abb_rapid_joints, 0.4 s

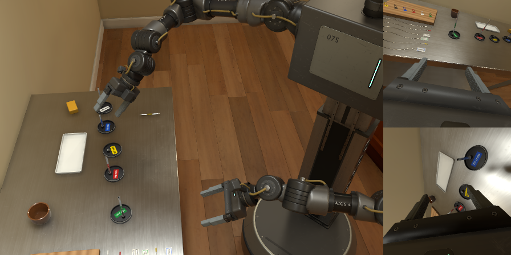R joints 15 79 -23 98 -39 -30 7, 542 -634 1019, 67 -23 -71, -70 12 -70, 92. L joints 49 8 -75 83 -14 -33 -123, 603 -139 960, 56 -67 -48, -77 -64 0, 93. Torso joints 843. Camera 1123 257 1961, -53 -46 -71, -65 76 -1
T_ROB_R: MoveAbsJ [14.9,78.6,-23.3,98.1,-38.8,-29.5,6.8], vmax, fine, tool0;
T_ROB_R: g_MoveTo 92.1;
T_ROB_L: MoveAbsJ [49.2,7.9,-74.8,82.5,-13.7,-32.8,-122.6], vmax, fine, tool0;
T_ROB_L: g_MoveTo 92.8;
Set_torso [842.9];

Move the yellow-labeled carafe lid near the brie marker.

T_ROB_R: MoveAbsJ [17.5,75.6,-31.3,95.8,-28.6,-24.6,-44.7], vmax, fine, tool0;
